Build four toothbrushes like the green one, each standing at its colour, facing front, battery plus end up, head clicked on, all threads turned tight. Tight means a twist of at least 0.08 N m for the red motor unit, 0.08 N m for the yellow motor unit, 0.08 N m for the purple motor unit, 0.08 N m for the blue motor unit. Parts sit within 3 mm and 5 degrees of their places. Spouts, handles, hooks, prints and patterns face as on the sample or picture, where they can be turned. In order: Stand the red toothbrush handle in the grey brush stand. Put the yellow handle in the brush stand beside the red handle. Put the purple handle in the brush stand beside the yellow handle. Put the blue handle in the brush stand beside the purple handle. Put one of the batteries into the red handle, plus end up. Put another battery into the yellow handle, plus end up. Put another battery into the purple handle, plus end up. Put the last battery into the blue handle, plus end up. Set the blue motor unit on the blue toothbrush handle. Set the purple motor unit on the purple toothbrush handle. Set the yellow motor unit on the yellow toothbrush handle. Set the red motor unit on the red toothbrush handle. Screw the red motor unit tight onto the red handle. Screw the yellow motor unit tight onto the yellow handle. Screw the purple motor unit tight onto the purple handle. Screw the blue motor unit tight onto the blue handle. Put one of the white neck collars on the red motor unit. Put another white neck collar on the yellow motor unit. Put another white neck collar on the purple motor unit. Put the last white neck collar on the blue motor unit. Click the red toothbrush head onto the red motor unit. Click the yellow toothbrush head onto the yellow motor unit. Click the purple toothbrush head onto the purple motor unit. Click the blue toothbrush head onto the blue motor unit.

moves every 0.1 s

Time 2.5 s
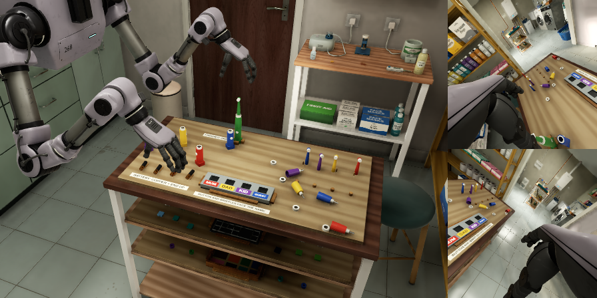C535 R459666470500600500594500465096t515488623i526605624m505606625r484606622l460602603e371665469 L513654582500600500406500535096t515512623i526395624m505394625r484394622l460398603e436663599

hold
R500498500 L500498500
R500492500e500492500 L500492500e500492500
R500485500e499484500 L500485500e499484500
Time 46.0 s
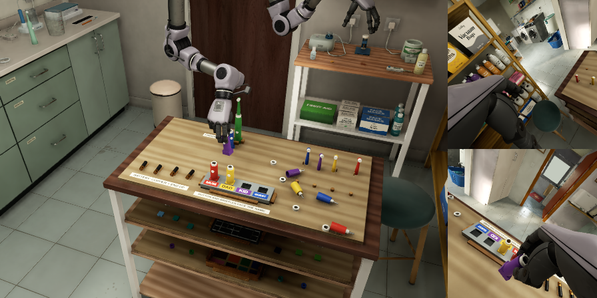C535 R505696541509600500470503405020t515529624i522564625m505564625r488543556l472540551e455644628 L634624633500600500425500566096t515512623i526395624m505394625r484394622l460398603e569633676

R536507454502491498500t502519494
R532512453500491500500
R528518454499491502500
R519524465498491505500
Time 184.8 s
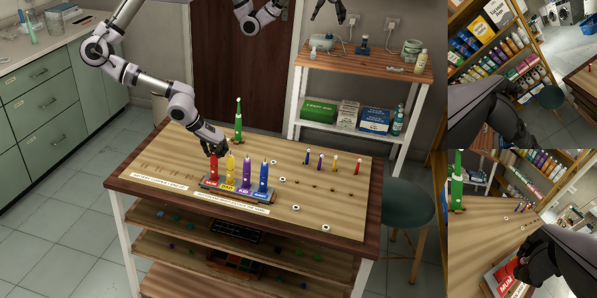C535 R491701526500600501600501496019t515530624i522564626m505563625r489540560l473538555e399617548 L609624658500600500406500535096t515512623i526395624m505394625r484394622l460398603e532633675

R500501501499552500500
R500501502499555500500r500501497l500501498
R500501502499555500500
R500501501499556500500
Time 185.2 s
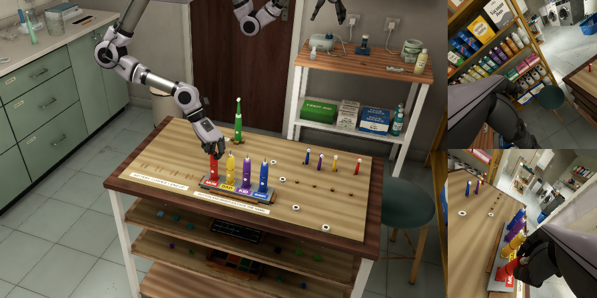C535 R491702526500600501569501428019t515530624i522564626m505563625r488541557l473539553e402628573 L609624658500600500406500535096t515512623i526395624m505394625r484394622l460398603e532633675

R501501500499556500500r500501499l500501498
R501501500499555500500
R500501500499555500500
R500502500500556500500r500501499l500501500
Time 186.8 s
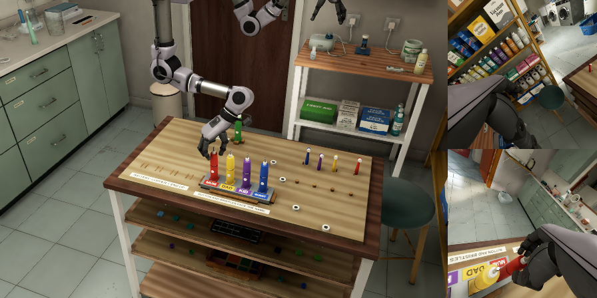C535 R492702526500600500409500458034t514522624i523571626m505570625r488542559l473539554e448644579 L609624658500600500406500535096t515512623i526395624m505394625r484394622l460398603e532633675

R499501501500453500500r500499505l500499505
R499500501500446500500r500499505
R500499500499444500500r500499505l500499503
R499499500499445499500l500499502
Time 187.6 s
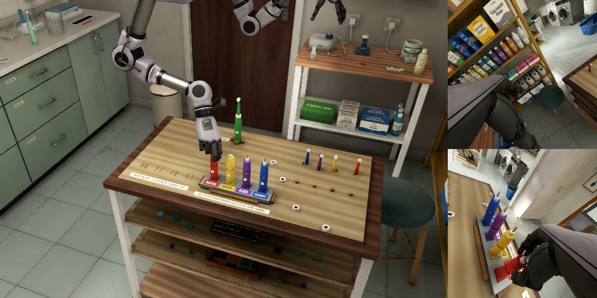C535 R491702526499600500539501408034t515522624i523571626m505571625r489540566l473537559e414635586 L609624658500600500406500535096t515512623i526395624m505394625r484394622l460398603e532633675

R500499500500445499500
R500499500500445499500
R500499499500445499500
R500499499500447499500
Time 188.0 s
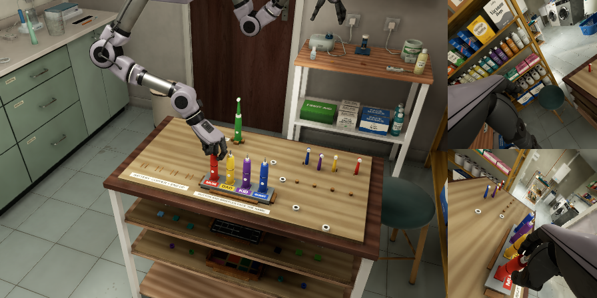C535 R491702526499600499592501462034t515522624i523571626m505571625r489540566l473537559e401626568 L609624658500600500406500535096t515512623i526395624m505394625r484394622l460398603e532633675

R500499499501448499500
R500499499501448500500
R501499499501448500500t500502500i500497500m500499501
R501499500501446500500t500506500i499493500m500495501
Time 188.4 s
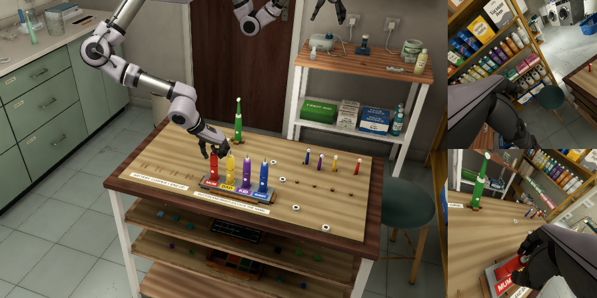C535 R491703526499600499594501533032t515523624i522569626m505571625r489540566l473537559e402616543 L609624658500600500406500535096t515512623i526395624m505394625r484394622l460398603e532633675

R501498500501452500500t500509500i499494500m500492500
R501497500501470499500t500509500i499494500m500494500
Rt500499500i500498500m500494500
Rt500501499i500496499m500499499
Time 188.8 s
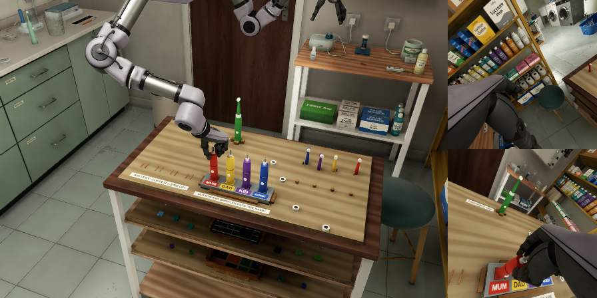C535 R491702526500600499577500564022t515527625i522565626m505563626r489540566l473537559e408614534 L609624658500600500406500535096t515512623i526395624m505394625r484394622l460398603e532633675

Rt500507498i500494498m500498498r500500498l500500499
R500500501501501501500t500511497r500500497l500500497
R500500501501517501500m500498500r500500497
R500501501500538500500t501509498i500494499r500500497l500500497
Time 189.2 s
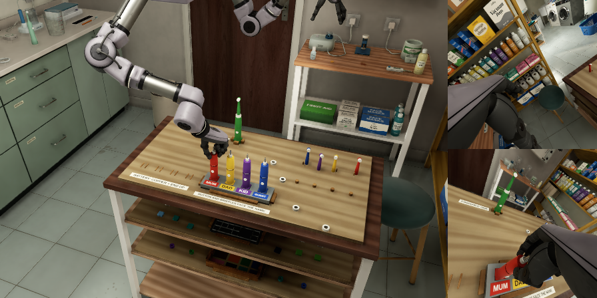C535 R491702526499600500586501552020t514530624i522565626m505563625r489540563l473537557e407614534 L609624658500600500406500535096t515512623i526395624m505394625r484394622l460398603e532633675

R499501502500551500500t502509498m500496499r500500497l500500498
R500500502501554499500t502510498i499493498r500500497l500500498
R501499501500553499500t502512497i499492497m500495498r500500497l500500498
R501499502500554499500r500501497l500501498
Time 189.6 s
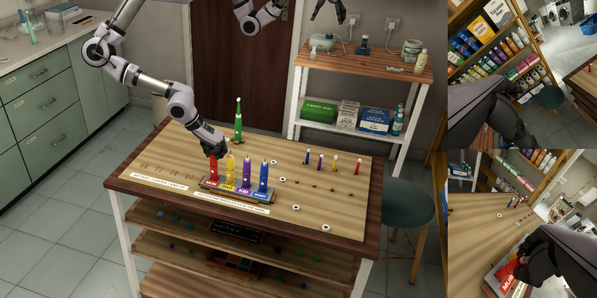C535 R491702526499600501598501480019t514529624i522564625m505562625r489540559l473538554e399619553 L608624658500600500406500535096t515512623i526395624m505394625r484394622l460398603e532633675

R501500502499554500500r500501497l500501498
R501500501499555500500l500501498
R501500500499556500500t503513496r500501498
R502500500499556500500
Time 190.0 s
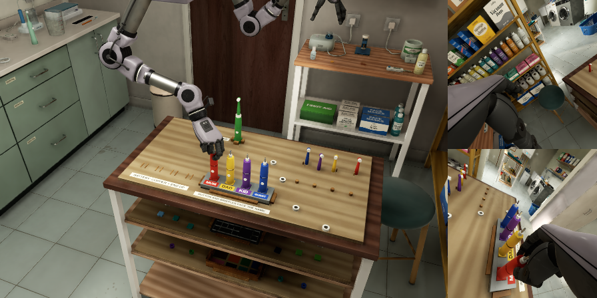C535 R491702526500600502557501418019t515530624i522564625m505562625r488542556l473539552e405630578 L609624658500600500406500535096t515512623i526395624m505394625r484394622l460398603e532633675

R502500500499555500500r500502499l500501499
R502499500499557500500
R501499500499556500500
R501500499500556500500
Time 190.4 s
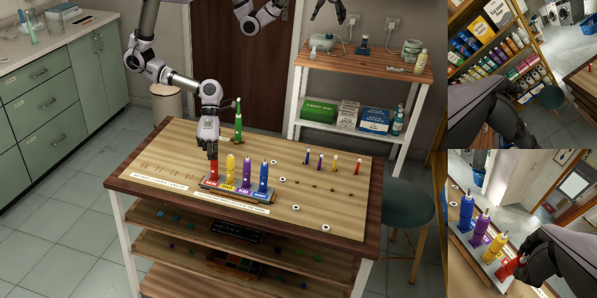C535 R492702526502600500481501402019t515530624i522564625m505562625r488543555l472540551e423639590 L609624658500600500406500535096t515512623i526395624m505394625r484394622l460398603e532633675

R501500499500555501500
R501500499500555501500t502511497i499493498m500496498l500501500
R501500500500556501500t501505499i500497499m500498499
R500499500500556501500t500499500i500501500m500500501l500499500
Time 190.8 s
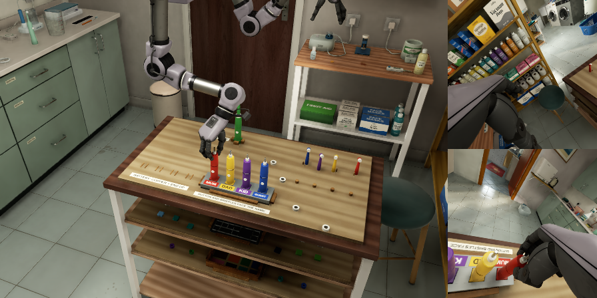C535 R492702526502600499418501443020t515529624i522565625m505563625r488543555l472540551e441644585 L609624658500600500406500535096t515512623i526395624m505394625r484394622l460398603e532633675

R500499500500541501500m500501500l500499500
R500499499501519501500i500501500m500501500
R499500500501505501500t501500500i500501500
Rt500498500i500502500m500502500
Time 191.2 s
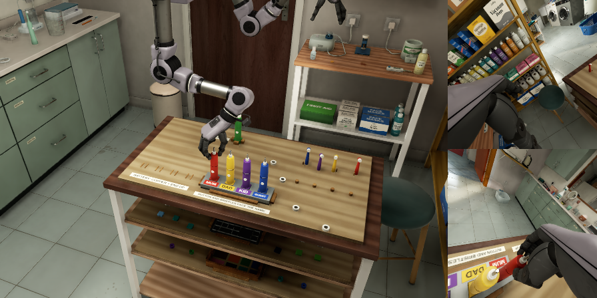C535 R492702526500600499406500467023t515528624i522567625m505564625r488543555l472539551e448644579 L609624658500600500406500535096t515512623i526395624m505394625r484394622l460398603e532633675

Rt500494500i500505500m500506500r500499502l500500501
R500500500500490500500t500495500i500504500r500498505l500499504
R500500500500470500500m500504500r500497506l500499504
R499501501500453500500r500498507l500499505
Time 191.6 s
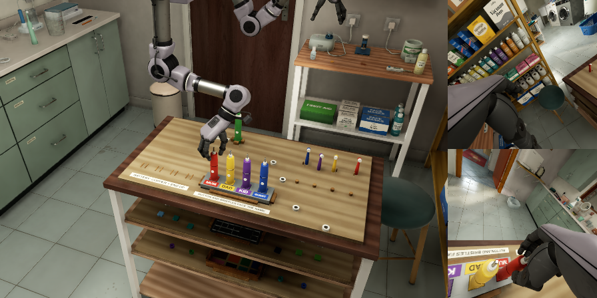C535 R492702526500600500417500443033t515523624i523571625m505570625r489541561l473538555e446644582 L609624658500600500406500535096t515512623i526395624m505394625r484394622l460398603e532633675

R499500501500446500500r500499505l500499505
R500499501499444500500r500500504
R500499500499445500500
R499500501499444500500
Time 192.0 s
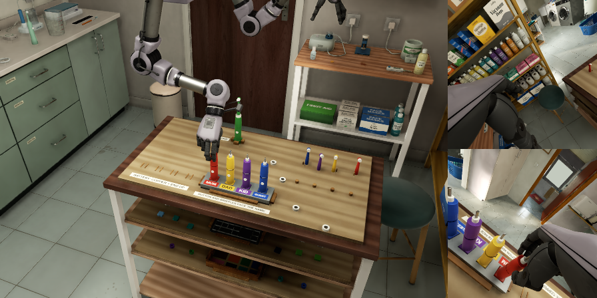C535 R492702526500600500482500402033t515522624i523571625m505570625r489540566l473537559e429641590 L609624658500600500406500535096t515512623i526395624m505394625r484394622l460398603e532633675

R499500500499444500500
R500499500500445499500
R500499500500446499500
R499499500500445499500
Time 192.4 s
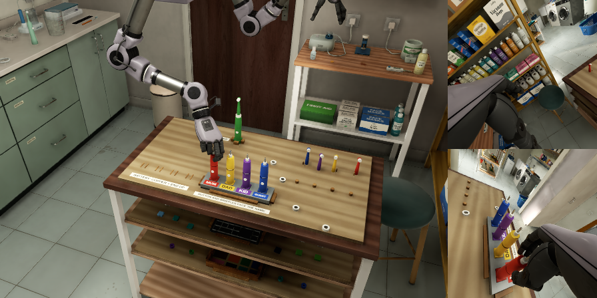C535 R492703526499600500556500417033t515522624i523571625m505570625r489540566l473537559e410633583 L609624658500600500406500535096t515512623i526395624m505394625r484394622l460398603e532633675

R499499500500444499500
R500499499500445499500
R500499499501447499500
R500499499501447499500
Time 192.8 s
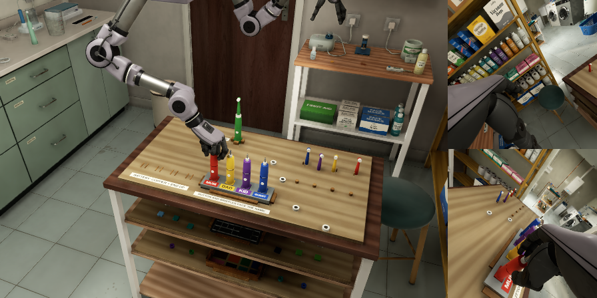C535 R491703526500600499598500479033t515522624i523571625m505570625r489540566l473537559e399623562 L609624658500600500406500535096t515512623i526395624m505394625r484394622l460398603e532633675

R500499499501448500500
R501499500501448500500t500502500i500497500m500498500
R501499500501447500500t500505500i499494500m500495500
R501498500501452500500t500509500m500492500
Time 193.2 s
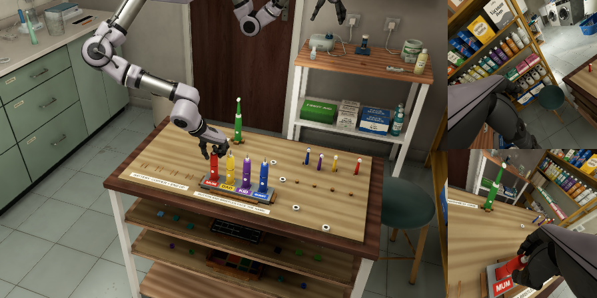C535 R491703526500600499586501550026t515526624i522567626m505567625r489540566l473537559e404615538 L609624658500600500406500535096t515512623i526395624m505394625r484394622l460398603e532633675

R501498500502470499500t500509500i499494500m500496500
Rt500503500i499494500m500495500
R500499500501498500500i500497499m500498499
Rt501507498i500496498m500496498r500500498l500500499
